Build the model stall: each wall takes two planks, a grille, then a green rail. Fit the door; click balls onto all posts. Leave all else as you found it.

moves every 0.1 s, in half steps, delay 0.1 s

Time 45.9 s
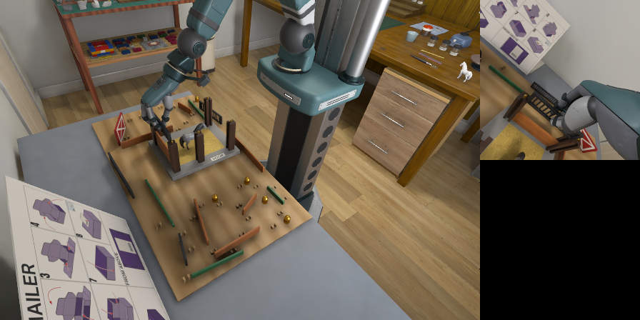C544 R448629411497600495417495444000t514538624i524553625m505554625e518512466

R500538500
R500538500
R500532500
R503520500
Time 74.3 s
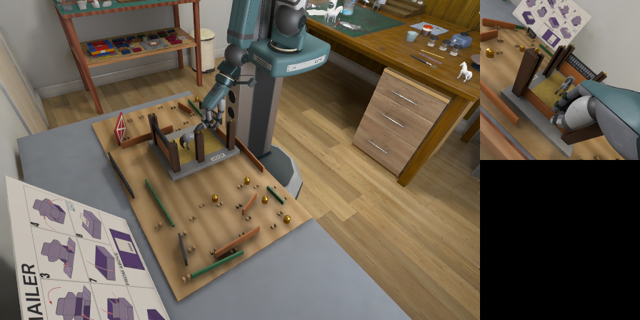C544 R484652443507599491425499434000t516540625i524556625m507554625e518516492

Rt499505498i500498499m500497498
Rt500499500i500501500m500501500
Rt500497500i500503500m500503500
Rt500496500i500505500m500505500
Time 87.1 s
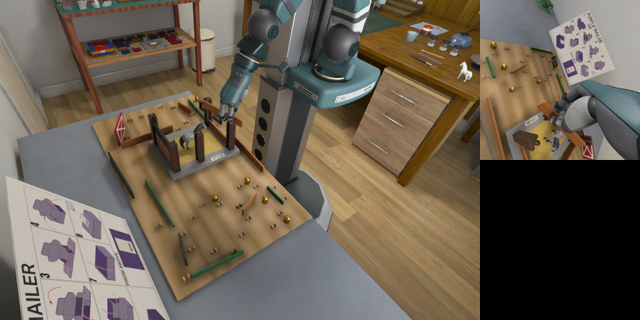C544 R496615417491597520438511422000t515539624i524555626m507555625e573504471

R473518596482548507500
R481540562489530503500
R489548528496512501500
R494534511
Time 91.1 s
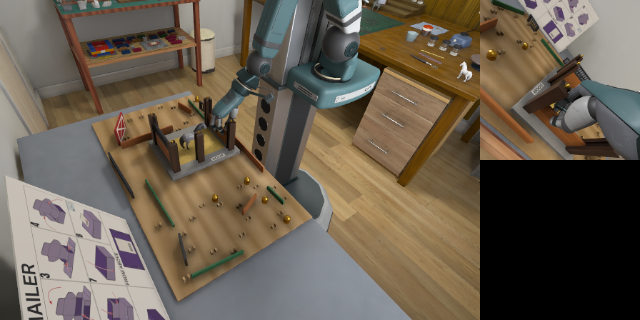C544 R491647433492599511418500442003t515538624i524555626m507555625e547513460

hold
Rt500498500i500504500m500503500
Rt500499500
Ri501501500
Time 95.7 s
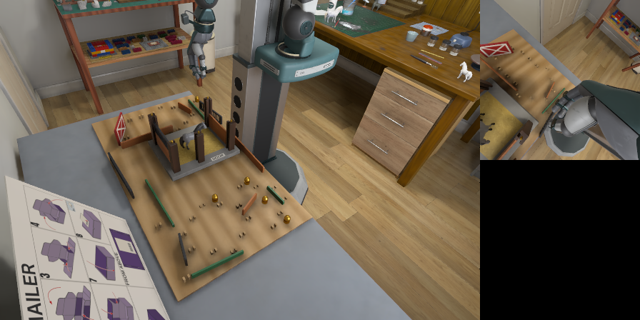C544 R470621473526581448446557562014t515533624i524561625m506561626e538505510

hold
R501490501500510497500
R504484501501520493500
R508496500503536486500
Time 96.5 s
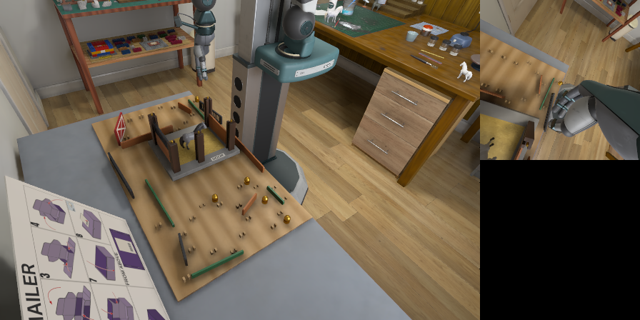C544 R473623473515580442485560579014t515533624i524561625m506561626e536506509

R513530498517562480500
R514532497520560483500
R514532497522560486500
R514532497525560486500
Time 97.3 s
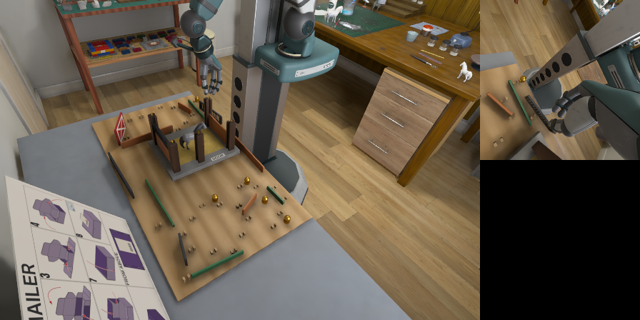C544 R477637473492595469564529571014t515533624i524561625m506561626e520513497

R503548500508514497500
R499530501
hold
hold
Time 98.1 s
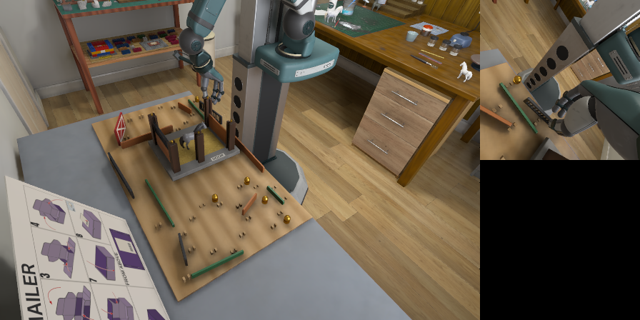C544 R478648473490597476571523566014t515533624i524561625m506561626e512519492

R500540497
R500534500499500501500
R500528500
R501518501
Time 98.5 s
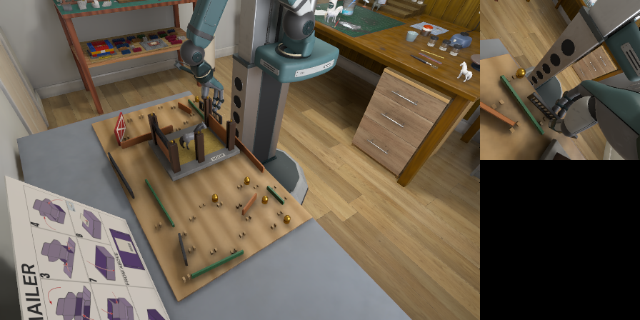C544 R478657473490597476570524567014t515533624i524561625m506561626e506524488

hold
hold
Rt500505500i500495500m500494500
hold
Rt500505500i500494500m500494500
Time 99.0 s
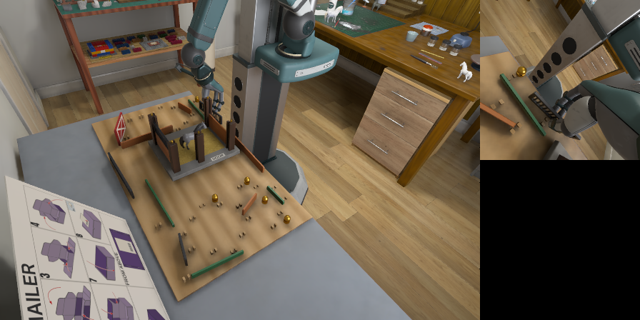C544 R478657473490596476570524567009t515535624i524559626m506559626e506524488

Rt500505500i500494500m500494500
Rt499500500m500494500
Rt500505498i499497498m500497498
Rt501512495i498496497m500496496
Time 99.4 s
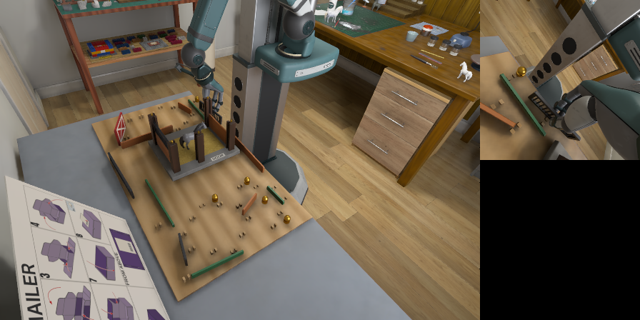C544 R478657473490596476570524567004t515535625i524554626m506553627e506524488

Rt502517494i498495497m500496496
hold
Rt501513496i499493498m499493497
hold
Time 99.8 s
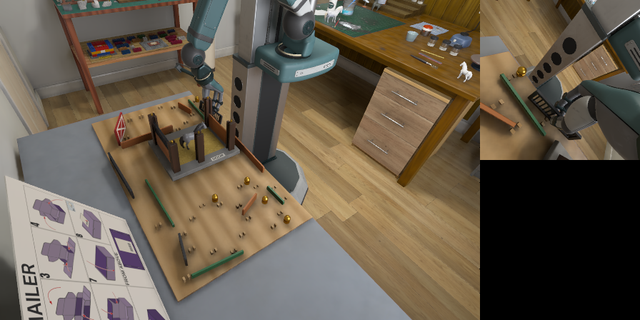C544 R478657473490596476570524567001t516539624i524555625m507555625e506524488

hold
hold
R499474499500498500500t502515494i498492496m500492495
R499448499497494500500t502518493i497490496m499490495
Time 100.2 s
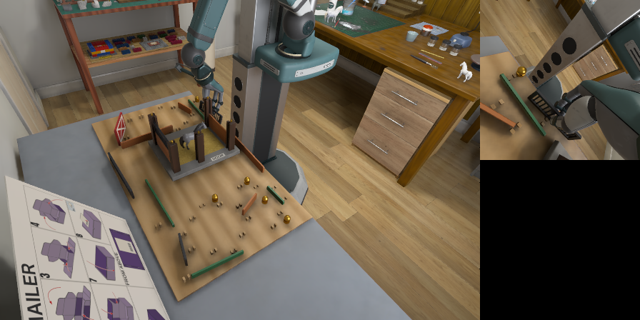C544 R478657473490596476570524567001t515539624i524555626m506555626e506524488

R496438499486478503500t502519492
R490448499475458506500
R487462499469444509500
R486474497470438510500
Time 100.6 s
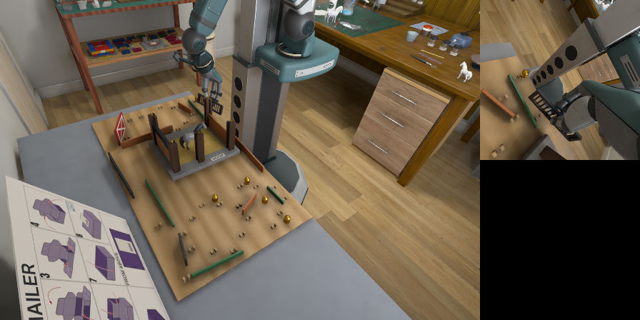C544 R477646472492594465559532574000t515539624i523555626m505554625e514517493

R484480496473436513500
R484480493476436516500
R484478493478434517500
R486478494482434519500
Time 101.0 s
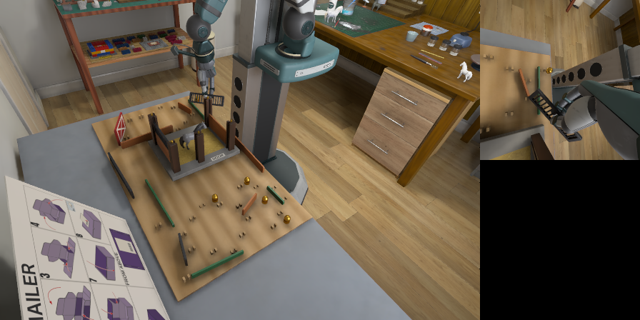C544 R474641470505584447518552584000t515540624i523555626m505554625e520513499

R484480493485434521500
R486480492487432521500
R486478492492432523500
R486478492493432524500
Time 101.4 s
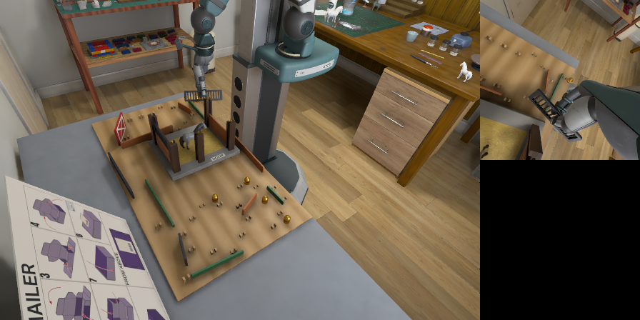C544 R471636469522580444465560572000t515540624i523555626m505554625e526509504

R487478490497434525500
R487478490500434525500
R489478489502434527500
R489478489505434527500t501517493i498489495
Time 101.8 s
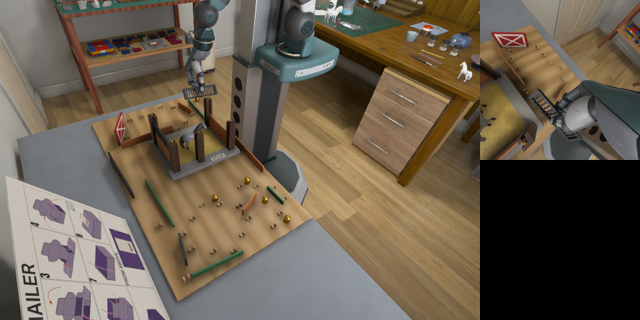C544 R469632467531583454430553548000t515540624i523555626m505554625e529508505

R490478487506434528500
R490478487507436530500
R493478487510436532500
R493480487513436532500
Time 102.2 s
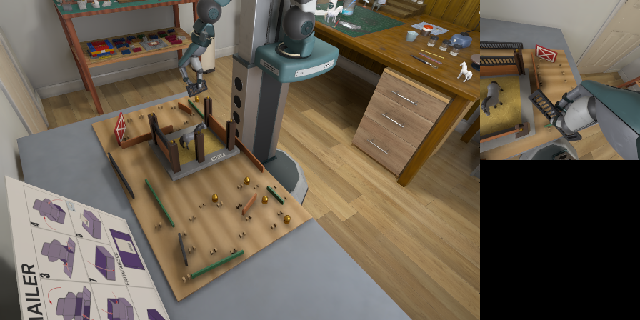C544 R467628466531591473407535510000t515539624i523555625m505554625e533507507

R494480486514438531500
R496480487516440532500
R497480489517442534500
R497482489517448531500
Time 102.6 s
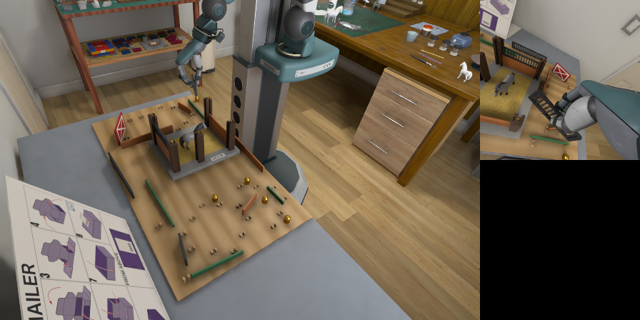C544 R464623464513599497407511465000t515539624i523555625m505554625e538505509

R497486492514458525500
R499490493512470520500
R501496496506484511500
hold
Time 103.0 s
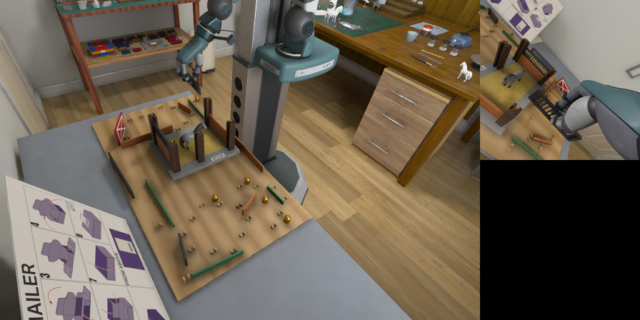C544 R463621463495600508419501441000t515539624i523555625m505554625e540505509

hold
hold
B501500500
B509500500
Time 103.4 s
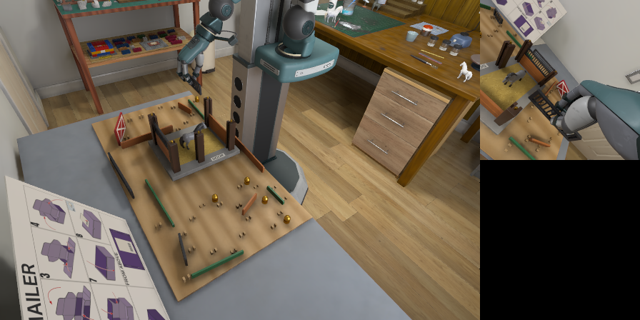C544 R463621463495600508420500440000t515539624i523555625m505554625e540505509

B524500500
B540500500
B551500500
B555500501
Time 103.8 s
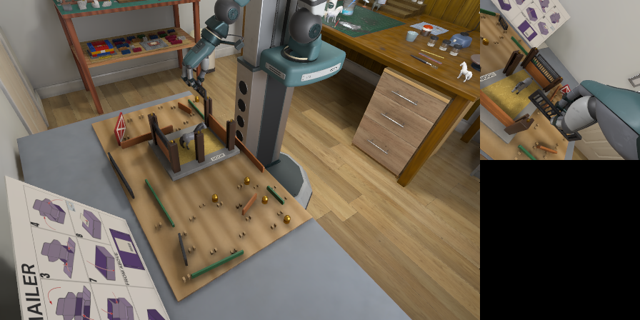C544 R470621454495600508420500440000t515539624i523555625m505554625e545505502

B552500501
B544500501
B530500500
R497498503 B514500500
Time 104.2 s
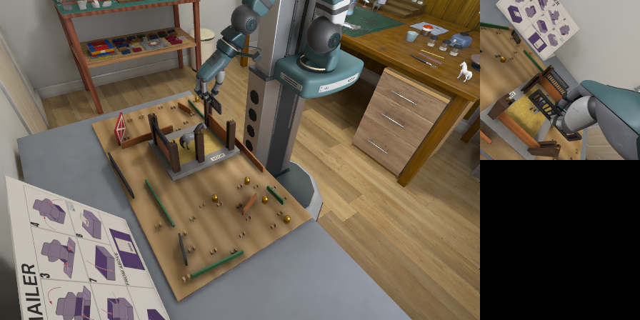C544 R482621437494600508420500440000t515539624i523555625m505554625e558505485

hold
hold
hold
hold
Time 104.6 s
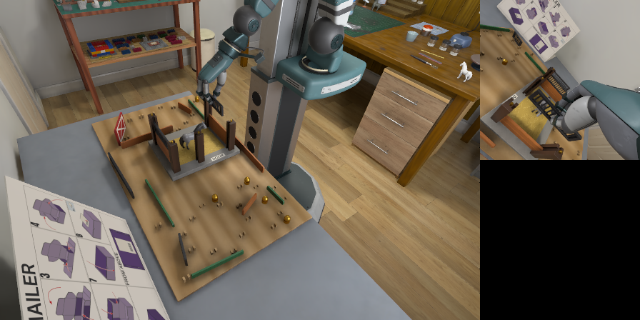C544 R482621436495600508420500440000t515539624i523555625m505554625e560505482

hold
hold
R516482507500498503500
R531470514497498506500
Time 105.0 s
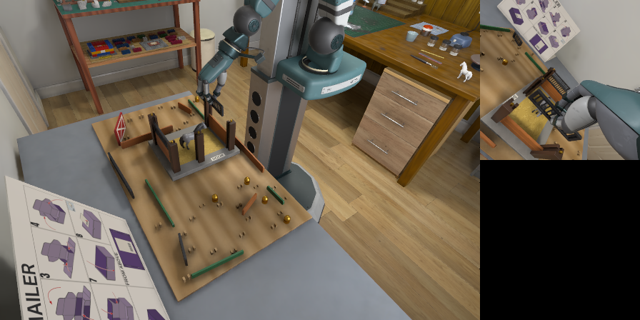C544 R482620436495600508420500440000t515539624i523555625m505554625e560505482

R534494514497498506500
R523528508499498504500
R509530503
R501512501
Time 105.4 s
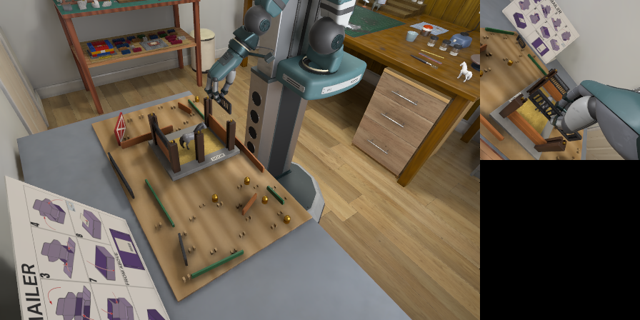C544 R488621438491599506421496439000t515539624i523555625m505554625e565504484

hold
hold
hold
hold
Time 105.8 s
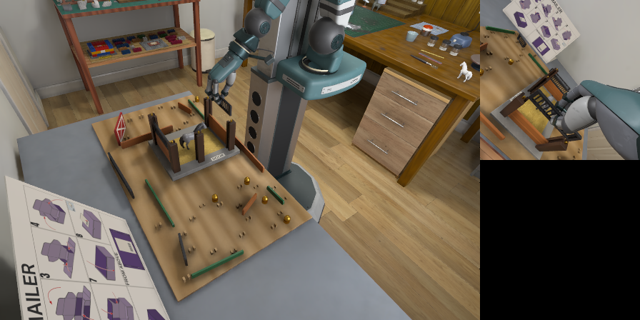C544 R488621438491599506421496439000t515539624i523555625m505554625e564504484

R501512501
R499524501501500499500
R499524501
R500514500
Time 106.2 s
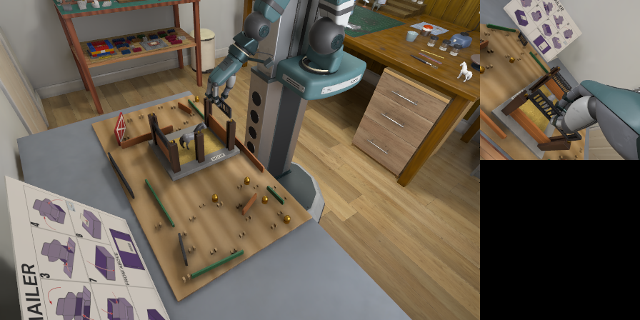C544 R488625438491599507421497439000t515539624i523555625m505554625e561504482

R500510500
R500508500
R503506497
R507504496
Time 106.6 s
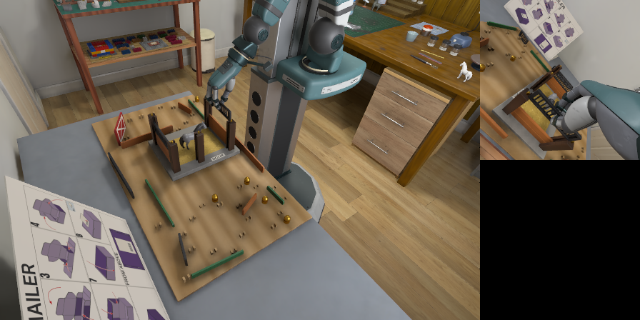C544 R488627438491599507421497439000t515539624i523555625m505554625e560505482

R503502494
R499504496500500500500
hold
R501502501
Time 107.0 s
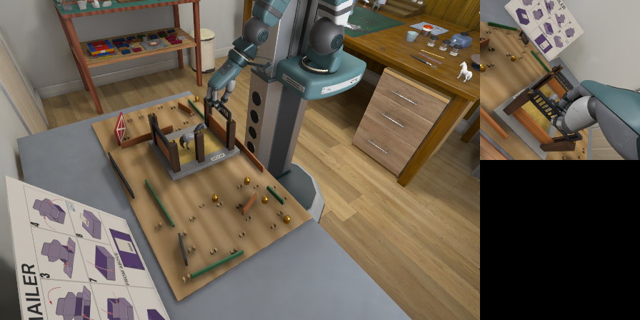C544 R488627438491599507421497439000t514539624i523555625m505554625e559505481

hold
hold
R500500500
hold
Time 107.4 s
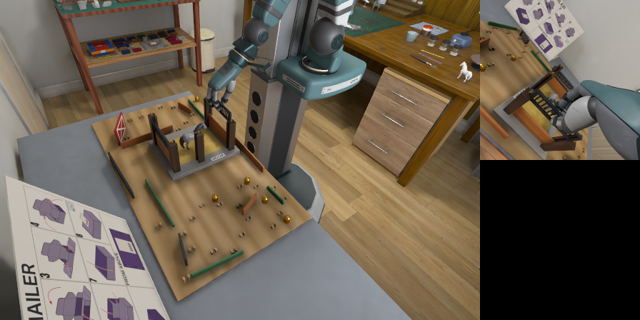C544 R488627438491599507421497439000t515539624i523555625m505554625e559505481

R500502500
R500512500
R500524500
R500536500
R501542501
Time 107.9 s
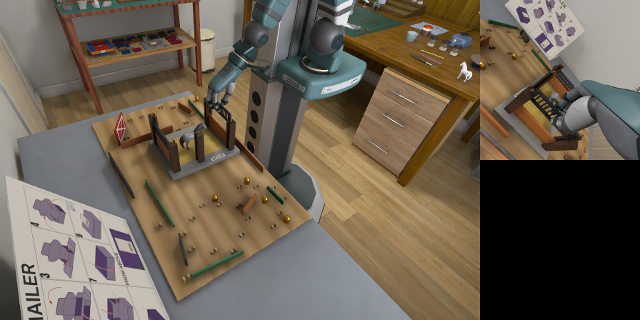C544 R488630438491599507421497439000t515539624i523555625m505554625e557506480

R501540501
R500532500
R500522500
R500512500t501513495i499492497m500493496
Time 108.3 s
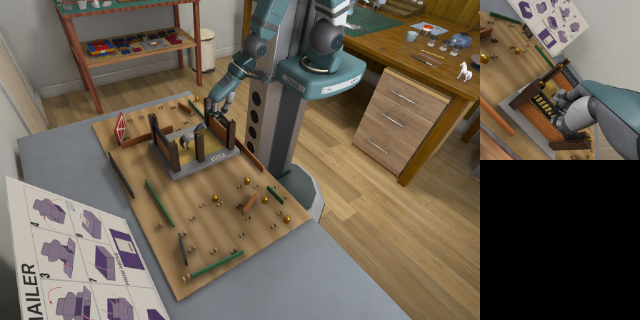C544 R488638438491599507421497439000t515539624i523555625m505554625e549508475

Rt500505499i500497499m500497499
Rt500499500i500501500m500501500
Rt500497500i500503500m500503500
Rt500496500i500504500m500504500
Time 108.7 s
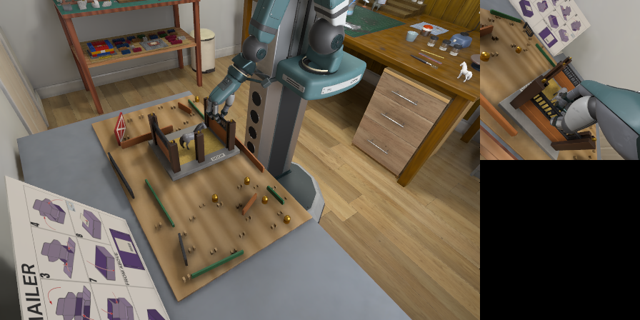C544 R488640438491599507421497439002t515538624i523556625m505555626e547509474

R500500500i500503500
Rm500504500
Rt500498500i500502500
Rm501502500
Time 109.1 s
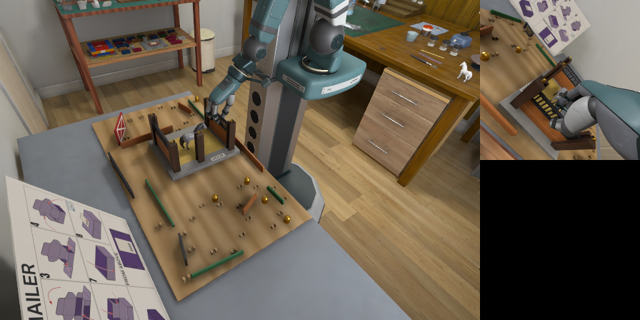C544 R488640438491599507421497439010t515534624i523560625m505560626e547509474

hold
hold
R501474499500498500500
R501448499506494500500
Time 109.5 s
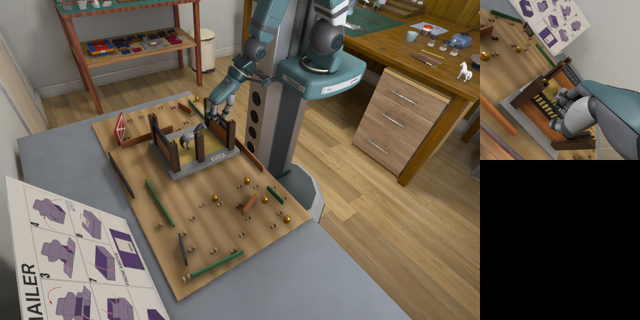C544 R488638438491599507421497439013t514533624i523561625m506561626e549508475

R506442494517478500500
R508454489530460498500
R508470486538448498500
R510482484540442497500
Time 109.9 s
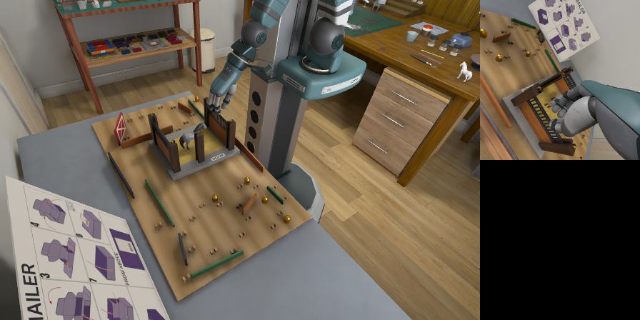C544 R489628437488597522439511422013t514533624i523561625m506561626e558505480

R513488484538440495500
R514488486535438495500
R513488487535436495500
R513488487532436495500
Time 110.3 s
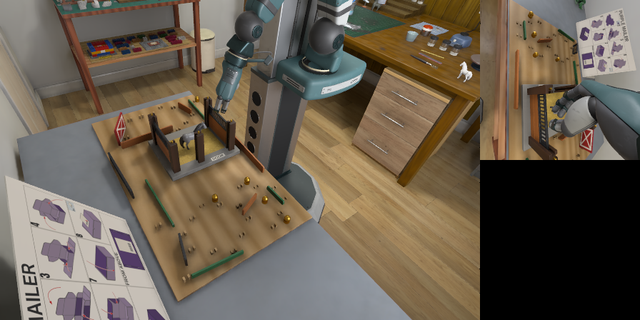C544 R491625435478590538473532409013t514533624i523561625m506561626e558505479

R513490487531436494500
R514488489530436493500
R513488490527436490500
R513490490524440490500
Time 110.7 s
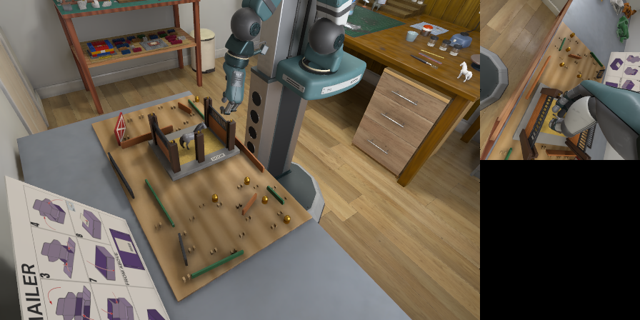C544 R493622433461581543522554419013t514533624i523561625m506561626e556506475

R510492493518452493500
R507492496511466494500
R504496499506482497500
hold
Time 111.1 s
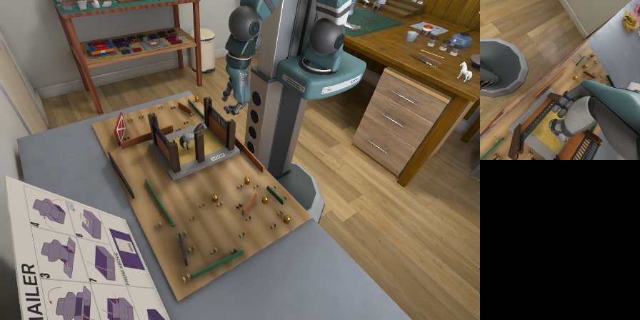C544 R495621432453579539545559433013t514533624i523561625m506561626e555507474

hold
hold
B499500500
B493500500
B482500500
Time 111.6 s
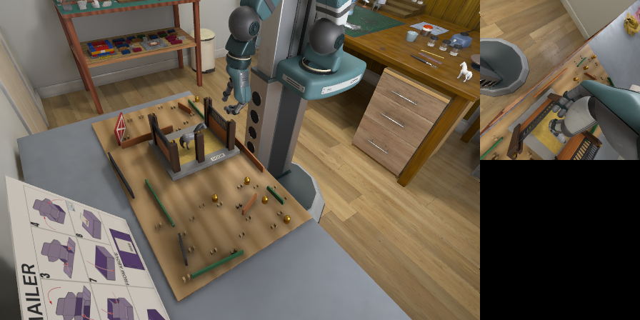C544 R495621432453579539545559433013t514533624i523561625m506561626e555507474

R497500503 B468500500
B456500500
B446500500
B439500500
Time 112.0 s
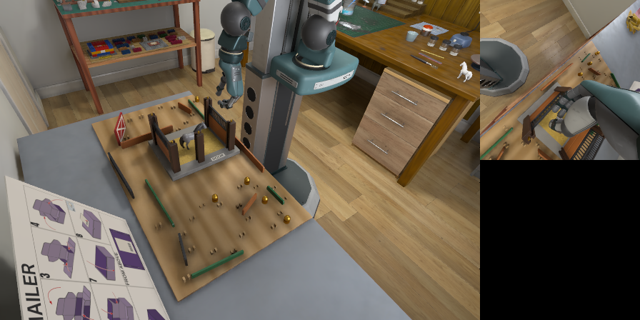C544 R488621441453579539545559433013t514533624i523561625m506561626e549507483

B435500500
B434500500
B437500500
B442500500
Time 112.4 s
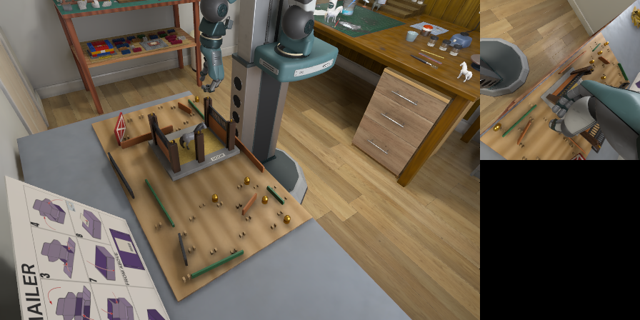C544 R473621463454579539545559433013t514533624i523561625m506561626e533507505

B450500500
B460500500
B473500499
B487500499
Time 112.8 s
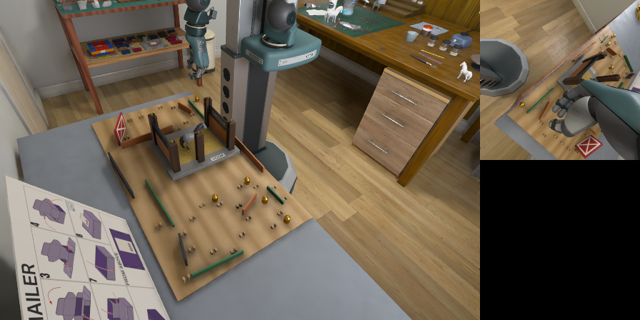C544 R459621482454579539545559433013t514533624i523561625m506561626e520507525

hold
hold
hold
hold
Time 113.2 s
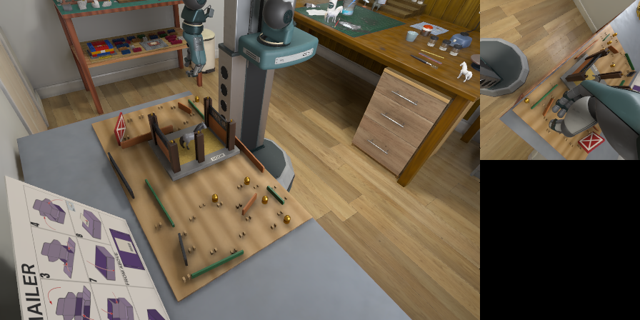C544 R459621483454579539544559433013t514533624i523561625m506561626e519507525

hold
hold
R501492499503490497500
R504486499507478496500
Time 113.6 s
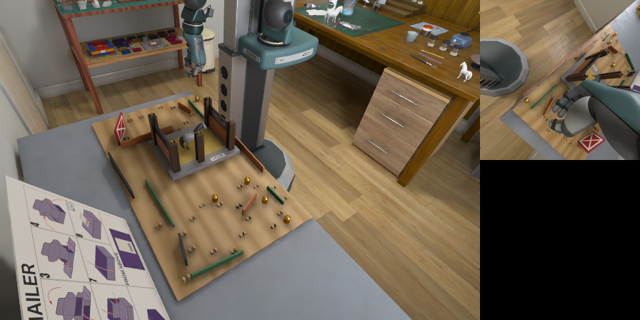C544 R458621483454579539544559433013t514533624i523561625m506561626e519507525

R507500496511462491500
R510522496515448487500
R510536493517440486500
R511538494517438483500
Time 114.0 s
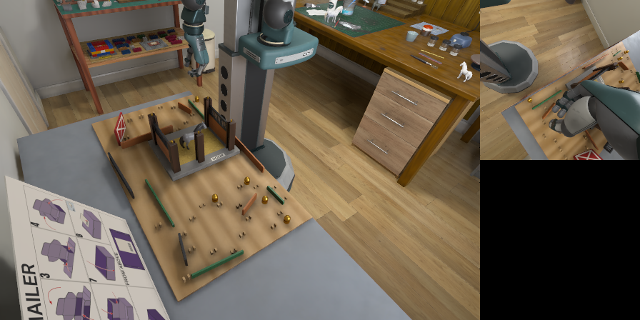C544 R460622482448580531566561456013t514533624i523561625m506561626e516508521

R510538496514438480500
R508538494513436479500
R508538494511436477500
R508538494508438474500
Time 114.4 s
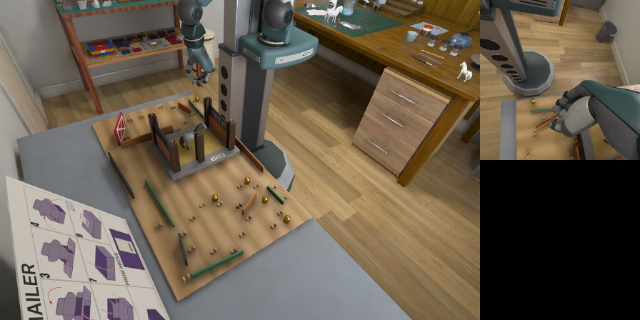C544 R462630481448584518584553492013t514533624i523561625m506561626e511511516

R507538496507440473500
R506540494505440472500
R506546494504444470500
R506552494503450472500
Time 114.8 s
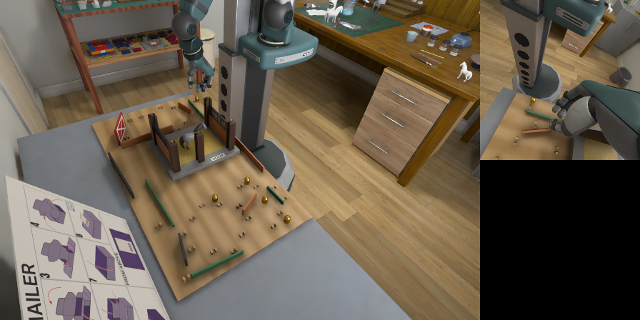C544 R464639479464593500586533538013t514533624i523561625m506561626e502519507

R504554496501468482500
R503548497500486492500
R503530500
hold
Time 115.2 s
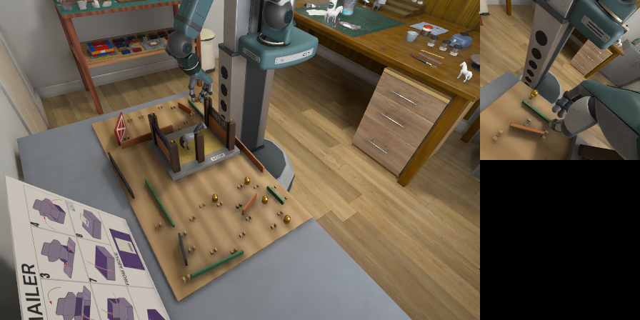C544 R465649478476597495581523554013t514533624i523561625m506561626e497524502

hold
hold
R494514506
R489528511499502499500
